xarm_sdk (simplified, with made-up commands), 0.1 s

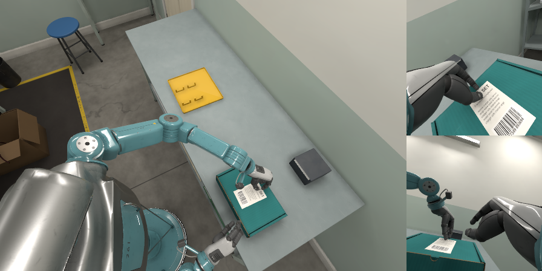R 484 -37 166, 68 60 -43, 60 -12 79, 5, tips 15 32 124, 16 62 125, 6 43 74. L 632 78 93, -1 -32 -95, -99 10 -3, 1, tips 15 -35 124, 16 -59 126, 6 -43 74. Base. Camera 387 -81 939, 7 47 -88, 98 -21 -3
right.set_servo_cartesian([483.6, -36.7, 165.8, 118.4, -26.2, 118.2])
right.set_gripper_position(48)
right.move_thumb(15.2, 32.0, 124.1)
right.move_index(15.6, 61.5, 125.4)
right.move_middle(6.4, 43.3, 74.2)
left.set_servo_cartesian([632.3, 78.4, 92.5, -178.4, -18.3, -96.1])
left.set_gripper_position(13)
left.move_thumb(15.1, -34.7, 124.2)
left.move_index(16.0, -58.9, 125.5)
left.move_middle(6.2, -43.5, 74.5)
base.move(0.0, 0.0, 0.0)

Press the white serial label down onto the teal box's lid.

right.set_servo_cartesian([483.9, -36.8, 165.6, 118.4, -26.2, 118.2])
right.move_thumb(15.0, 32.0, 124.1)
right.move_index(15.5, 61.5, 125.3)
right.move_middle(6.4, 43.7, 73.7)
left.set_servo_cartesian([632.2, 78.3, 87.1, -178.3, -18.4, -96.1])
left.set_gripper_position(15)
left.move_thumb(14.6, -34.9, 124.5)
left.move_index(15.6, -58.5, 125.8)
left.move_middle(6.1, -43.4, 74.2)
base.move(-0.1, 0.0, 0.0)
